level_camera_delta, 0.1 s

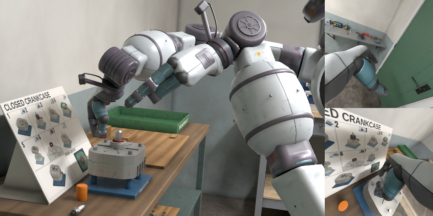R -170 359 1501, 0 100 0, -35 0 94, 9, tips 24 37 133, 26 80 135, 9 54 93. L -34 150 998, -78 61 14, 14 -4 99, 68, tips 21 2 153, 21 -118 155, 9 -54 93. Base. Camera 1380, 1 17 99, 100 -7 0

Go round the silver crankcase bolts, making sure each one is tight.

R500479506500488500501t500500500i500500500m499500500 L500500500500500500499t500499500i500500500m500500500 B500500500
